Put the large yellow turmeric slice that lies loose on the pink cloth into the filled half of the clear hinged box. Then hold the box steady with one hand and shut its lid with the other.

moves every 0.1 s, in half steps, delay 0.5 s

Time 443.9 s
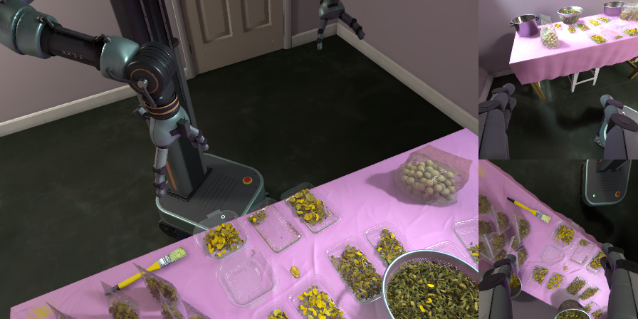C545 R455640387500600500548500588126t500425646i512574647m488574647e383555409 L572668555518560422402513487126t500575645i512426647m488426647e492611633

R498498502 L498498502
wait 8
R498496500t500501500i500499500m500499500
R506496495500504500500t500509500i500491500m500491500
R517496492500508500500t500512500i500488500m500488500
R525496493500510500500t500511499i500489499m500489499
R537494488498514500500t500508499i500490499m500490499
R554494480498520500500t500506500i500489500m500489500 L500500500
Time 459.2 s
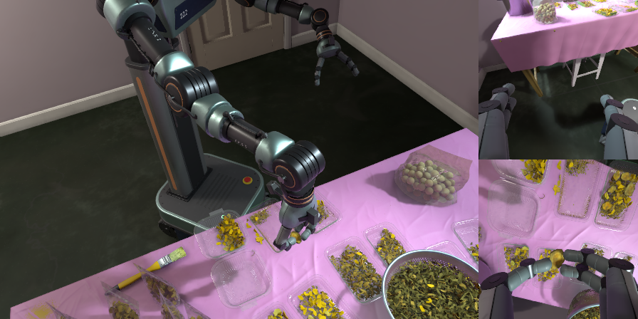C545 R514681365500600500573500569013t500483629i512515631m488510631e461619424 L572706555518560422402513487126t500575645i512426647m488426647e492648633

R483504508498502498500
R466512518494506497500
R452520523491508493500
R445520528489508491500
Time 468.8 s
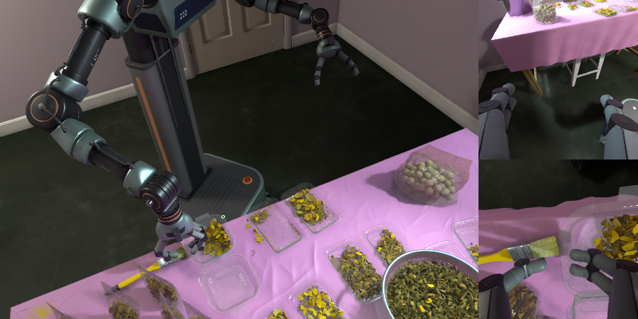C545 R442715379504599490592500538030t500476629i512523631m488523631e378626425 L572706555518560422402513487126t500575645i512426647m488426647e492648633

hold
hold
R500498502
hold
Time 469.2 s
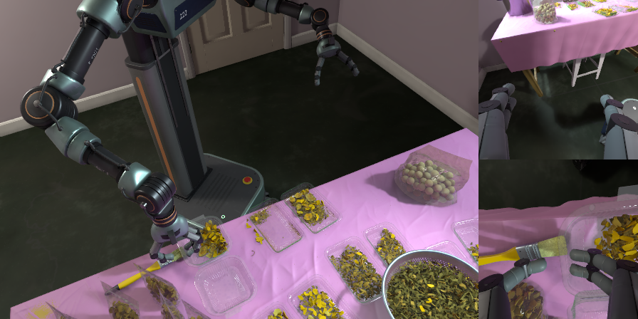C545 R440715378504599490592500538030t500476629i512523631m488523631e377624424 L572706555518560422402513487126t500575645i512426647m488426647e492648633

hold
hold
hold
R498498502
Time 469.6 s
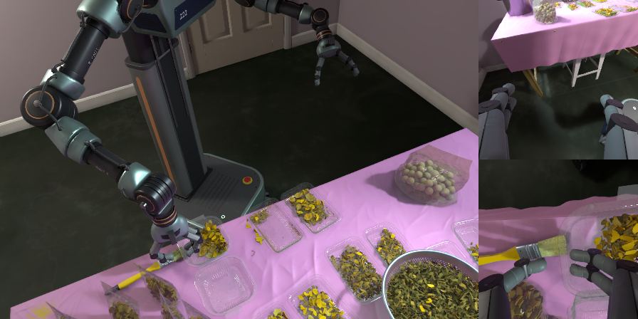C545 R440715378504599490592500538030t500476629i512523631m488523631e377624424 L572706555518560422402513487126t500575645i512426647m488426647e492648633

R500496504
R504488504
R507478505
R509466505500498500500
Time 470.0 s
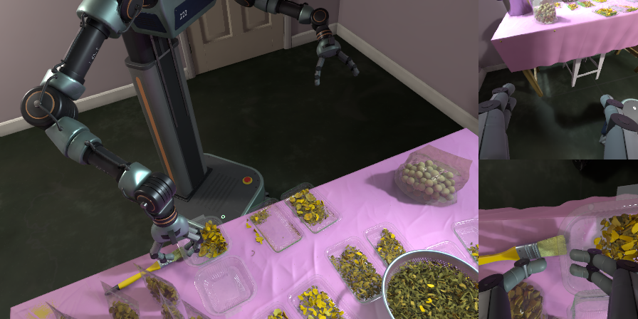C545 R440715378504599490592500538030t500476629i512523631m488523631e377624424 L572706555518560422402513487126t500575645i512426647m488426647e492648633

R511460507500492500500
R520472514500480502500
R531488523502472502500
R537496526502466502500
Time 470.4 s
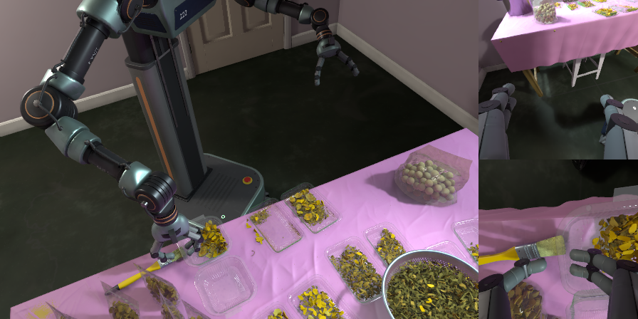C545 R441714378504599490592500538030t500476629i512523631m488523631e377623423 L572706555518560422402513487126t500575645i512426647m488426647e492648633

R539498526500464502500
R537500526500464502500
R537500526500464502500
R537498526500462502500
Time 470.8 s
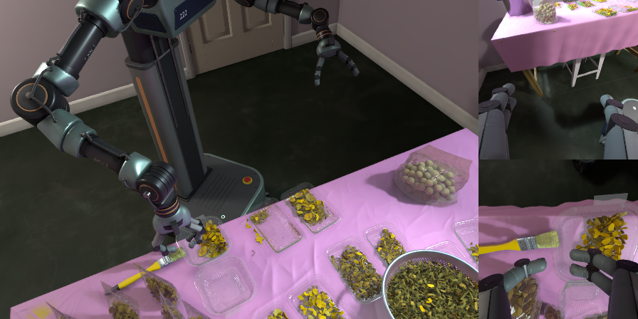C545 R444707380504599490589501545030t500476629i512523631m488523631e377618420 L572706555518560422402513487126t500575645i512426647m488426647e492648633

R537498526500462502500
R537500524500464502500
R537500526500464502500
R537500526500464504500
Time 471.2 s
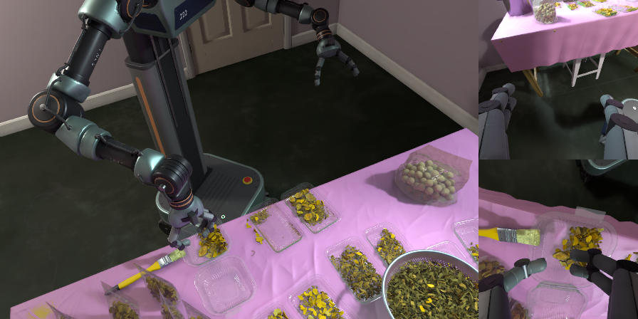C545 R452707385505600492575501566030t500476629i512523631m488523631e380628424 L572706555518560422402513487126t500575645i512426647m488426647e492648633

R537500526500464504500
R537500526502464502500
R535500524502464502500
R537498524500464502500
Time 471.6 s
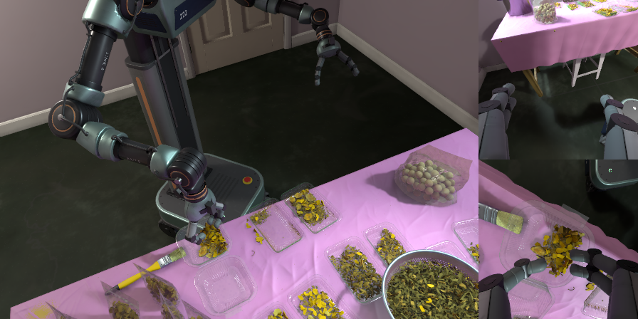C545 R460707391505600494553502585030t500476629i512523631m488523631e387638429 L572706555518560422402513487126t500575645i512426647m488426647e492648633

R537498526500464502500
R537500526500464502500
R537500526500464502500
R537500524500464502500
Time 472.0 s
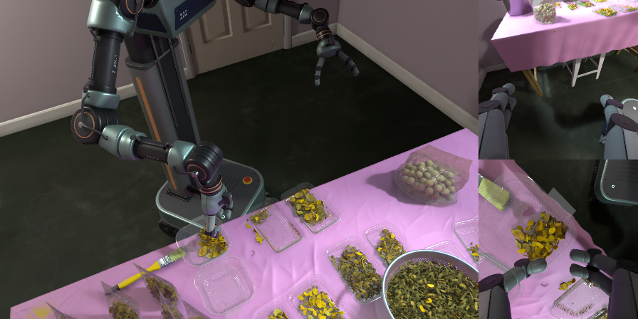C545 R468708396504600496529502596030t500476629i512523631m488523631e395646434 L572706555518560422402513487126t500575645i512426647m488426647e492648633

R537500524500464502500
R537500526500464502500
R535498526500464502500
R535500524502464502500
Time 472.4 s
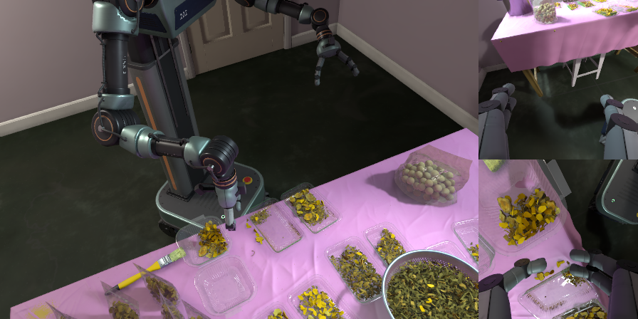C545 R477708402503600498501502600030t500476629i512523631m488523631e405653440 L572706555518560422402513487126t500575645i512426647m488426647e492648633

R533500523502468502500
R526498517500474502500
R517498512500484502500
R507498505500492500500
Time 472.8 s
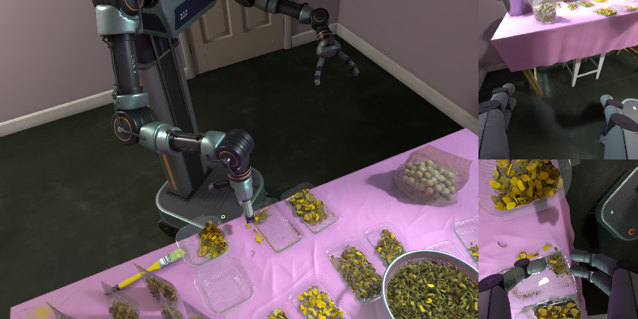C545 R485708407502600499474502597030t500476629i512523631m488523631e415657446 L572706555518560422402513487126t500575645i512426647m488426647e492648633

hold
hold
hold
hold
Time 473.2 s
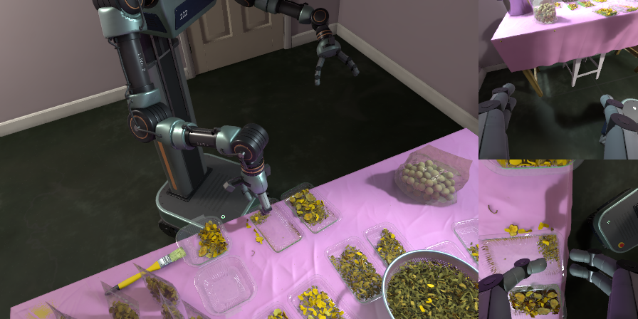C545 R492708412500600500452500587030t500476629i512523631m488523631e423659451 L572706555518560422402513487126t500575645i512426647m488426647e492648633

hold
hold
hold
R498500498
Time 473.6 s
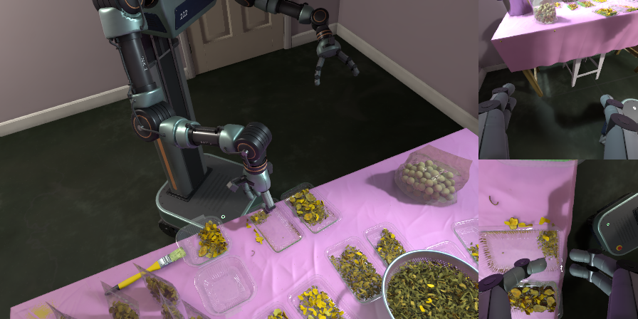C545 R493708412500600500448500586030t500476629i512523631m488523631e425659451 L572706555518560422402513487126t500575645i512426647m488426647e492648633

hold
R498498500
hold
hold
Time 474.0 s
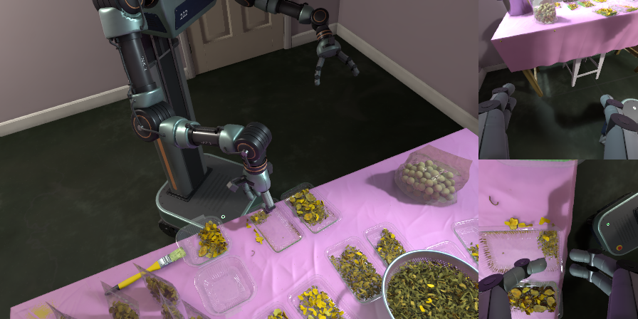C545 R493708412500600500448500586030t500476629i512523631m488523631e425659451 L572706555518560422402513487126t500575645i512426647m488426647e492648633

hold
hold
hold
hold
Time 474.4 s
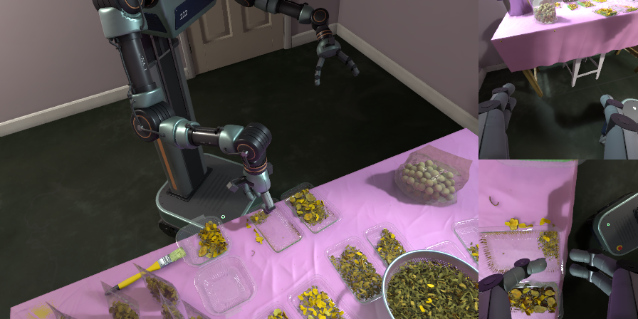C545 R493708412500600500448500586030t500476629i512523631m488523631e424659451 L572706555518560422402513487126t500575645i512426647m488426647e492648633

hold
hold
hold
R498508500
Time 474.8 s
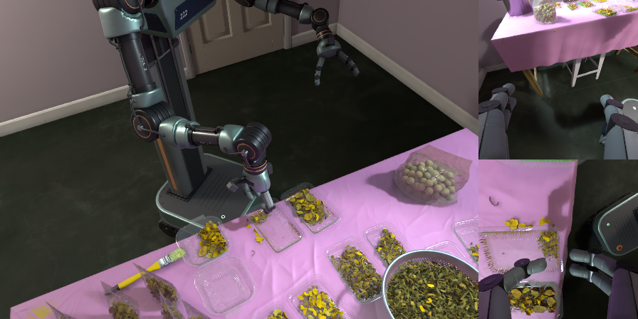C545 R493708412500600500449500586030t500476629i512523631m488523631e424659451 L572706555518560422402513487126t500575645i512426647m488426647e492648633

R498520502
R498530502
R498532500
R502524498
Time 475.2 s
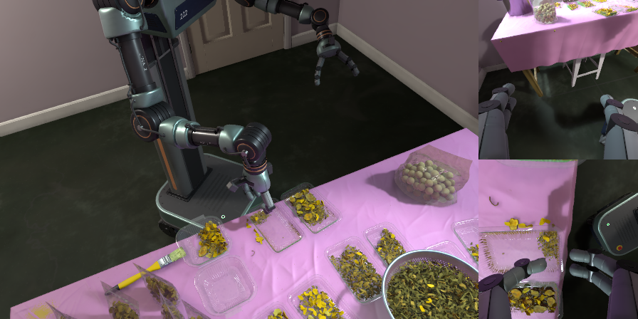C545 R493708412500600500449500586030t500476629i512523631m488523631e424659451 L572706555518560422402513487126t500575645i512426647m488426647e492648633

R505510491
R512502481
R515500474
R517498470
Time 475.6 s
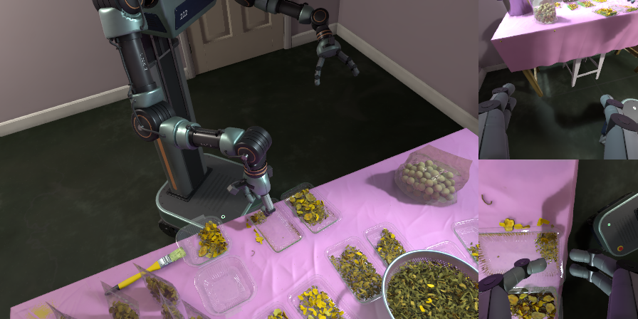C545 R493712412500600500448500586030t500476629i512523631m488523631e425660452 L572706555518560422402513487126t500575645i512426647m488426647e492648633

R519498470
R519496470
R519496470
R519498468
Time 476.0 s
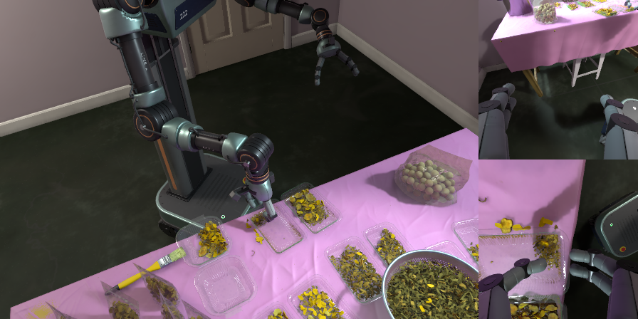C545 R495716410500600500449500586030t500476629i512523631m488523631e427659452 L572706555518560422402513487126t500575645i512426647m488426647e492648633

R519498470
R519498470
R517498470
R514498476
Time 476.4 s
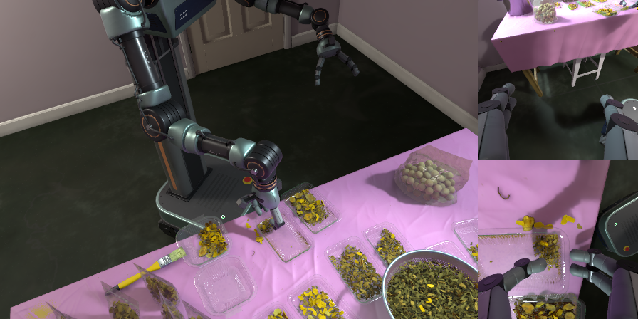C545 R499716404500600500448500586030t500476629i512523631m488523631e433656448 L572706555518560422402513487126t500575645i512426647m488426647e492648633

R508498485
hold
hold
hold
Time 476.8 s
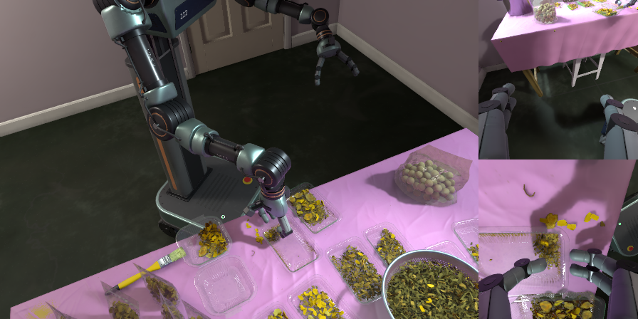C545 R504716397500600500448500586030t500476629i512523631m488523631e439652444 L572706555518560422402513487126t500575645i512426647m488426647e492648633

hold
hold
R494490505t500503500i500497500m500497500
R491480511t500505499i500497499m500497499
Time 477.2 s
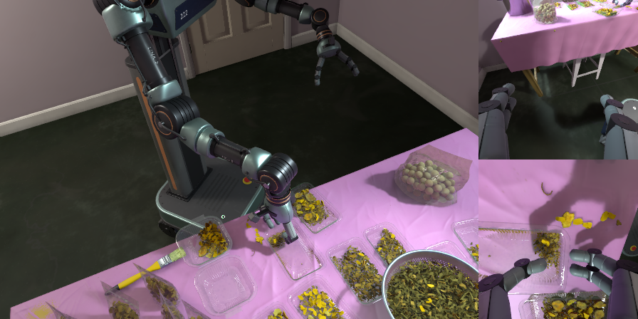C545 R506716393500600500448500586030t500476629i512523631m488523631e443650442 L572706555518560422402513487126t500575645i512426647m488426647e492648633

R489470509500504500500t500502500i500497500m500498500
R487464505500512500500t500504499i500497499m500497499
R486474501500522500500t500500501i500499501m500500501
R486490501500532500500t500503499i500497499m500497499
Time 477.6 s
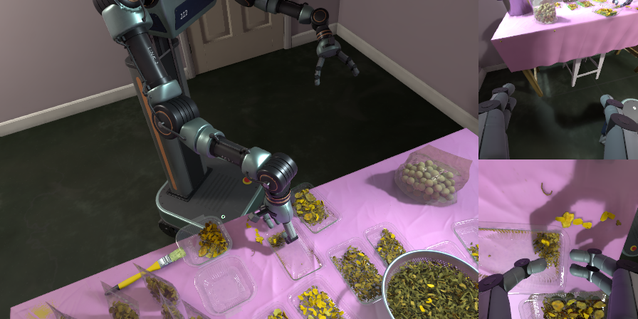C545 R506716393500600500448500586030t500476629i512523631m488523631e443650442 L572706555518560422402513487126t500575645i512426647m488426647e492648633

R486498499500536500500t500498501i500501501m500501501
R486498499500536500500i500501500m500501500
R484498500500536500500t500498501
R484498500500538500500
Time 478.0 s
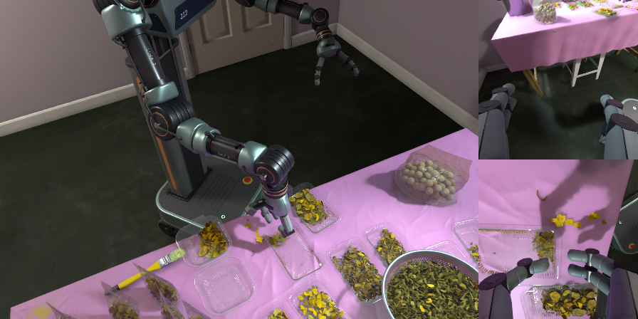C545 R504710395500600500452500588023t500480629i512520630m488520630e440651442 L572706555518560422402513487126t500575645i512426647m488426647e492648633

R486498499500538500500
R486498501500538500500
R484498500500536500500
R484498500500536500500
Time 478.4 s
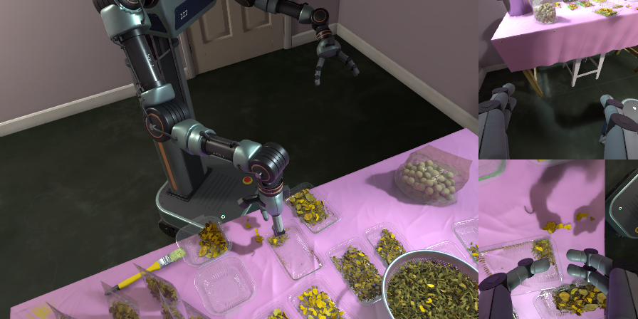C545 R501709395500600500475500597023t500480629i512519630m488520631e437652442 L572706555518560422402513487126t500575645i512426647m488426647e492648633

R486498499500536500500
R486498499500536500500
R486498499500536500500
R484498500500538500500
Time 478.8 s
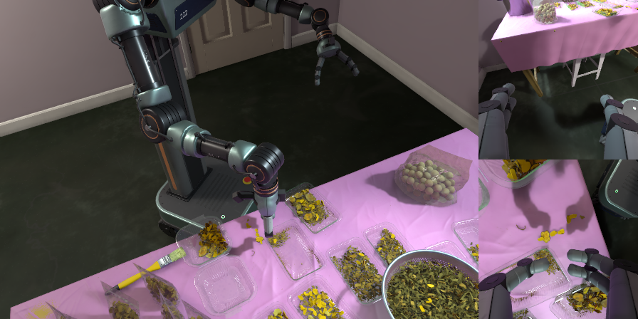C545 R499709395500600499504501600024t500479630i512520630m488520630e434653441 L572706555518560422402513487126t500575645i512426647m488426647e492648633

R486498499500538498500
R486498499500536498500
R484498502500536500500
R486498501500536500500
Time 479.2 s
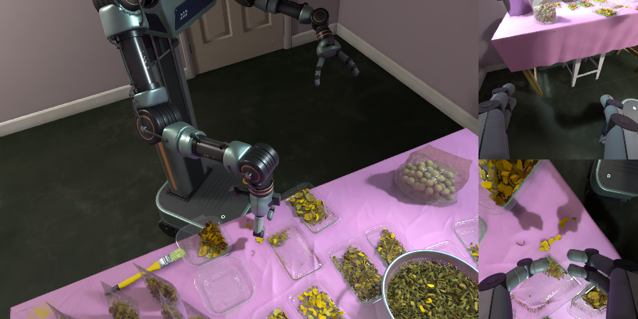C545 R496709395500600499531501595024t500479630i512520630m488520630e431653441 L572706555518560422402513487126t500575645i512426647m488426647e492648633

R490498499500528500500
R492498499500518500500
R494498501
R496498500502502500500
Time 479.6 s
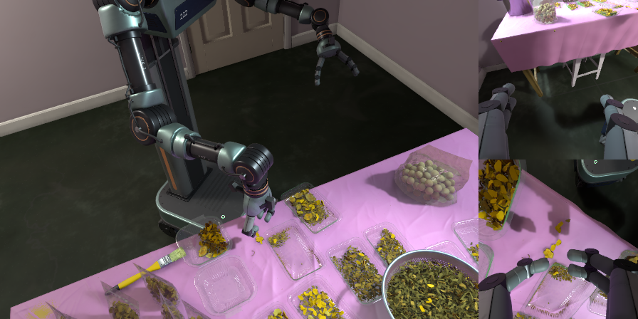C545 R493709394500600499556500583024t500479630i512520630m488520630e427653440 L572706555518560422402513487126t500575645i512426647m488426647e492648633

hold
R500498500500500500500
hold
R498498502
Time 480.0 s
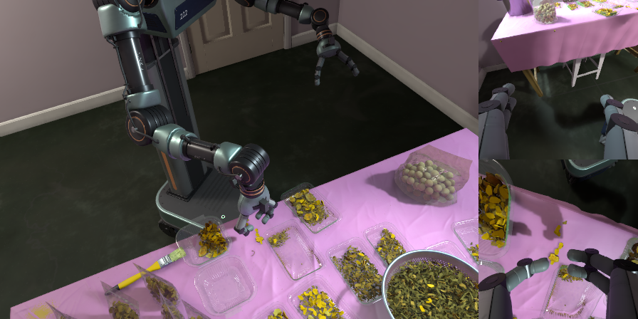C545 R491709394500600499572500569024t500479630i512520630m488520630e425653440 L572706555518560422402513487126t500575645i512426647m488426647e492648633

hold
hold
hold
hold
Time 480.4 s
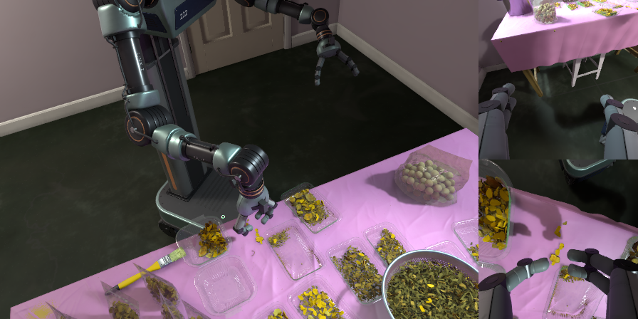C545 R490709394500600500573500568024t500479630i512520630m488520630e425653440 L572706555518560422402513487126t500575645i512426647m488426647e492648633

hold
hold
hold
hold
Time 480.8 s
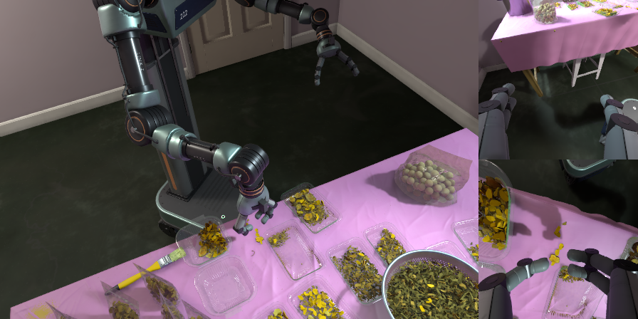C545 R490709394500600500573500568024t500479630i512520630m488520630e425653440 L572706555518560422402513487126t500575645i512426647m488426647e492648633

hold
hold
hold
hold
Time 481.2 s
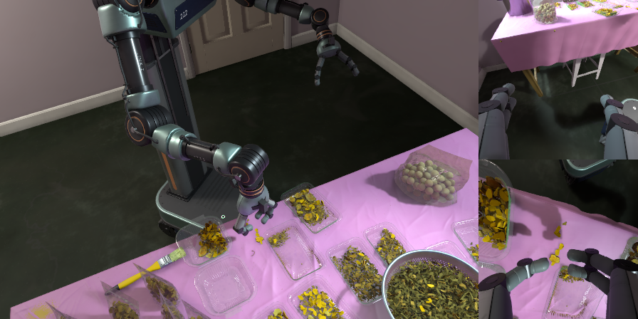C545 R490709394500600500573500568024t500479630i512520630m488520630e425653440 L572706555518560422402513487126t500575645i512426647m488426647e492648633

hold
R498514500500508500500
R498528500500512500500
R498534502500510500500
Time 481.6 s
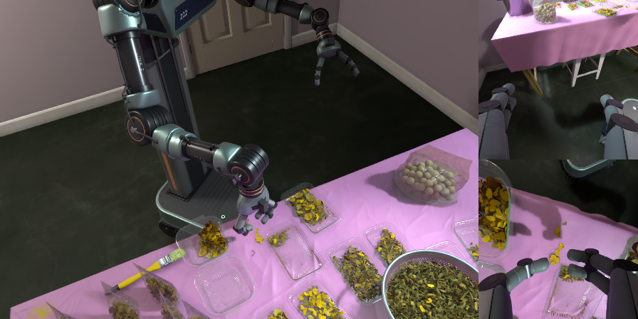C545 R490709394500600500573500568024t500479630i512520630m488520630e425653440 L572706555518560422402513487126t500575645i512426647m488426647e492648633

R498532502
R498528502
R498522500
R498514500
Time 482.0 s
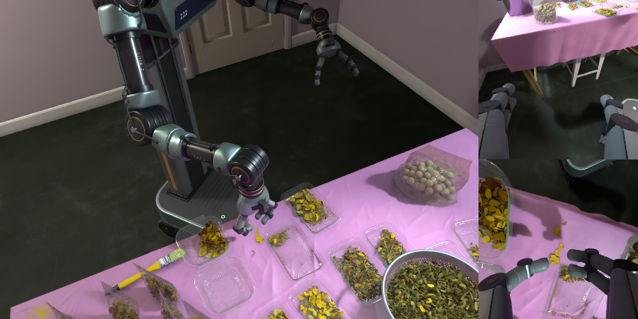C545 R490710394500600500575500567024t500479630i512520630m488520630e425653440 L572706555518560422402513487126t500575645i512426647m488426647e492648633

R498508500
hold
R498502500500502500500
hold
